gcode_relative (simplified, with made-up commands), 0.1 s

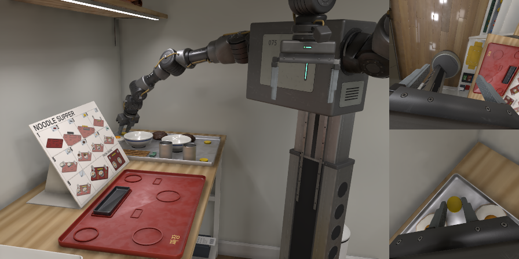R 305 -918 835, 8 -51 -85, -99 -14 0, 35. L 360 236 1206, 0 0 -100, 66 -75 0, 110. Base. Camera 979 697 1324, -56 -79 -26, -82 57 2

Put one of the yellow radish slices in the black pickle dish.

T1 G91 G1 X1.3 Y5.2 Z18.4 A0.0 B0.0 C0.5 S33.2
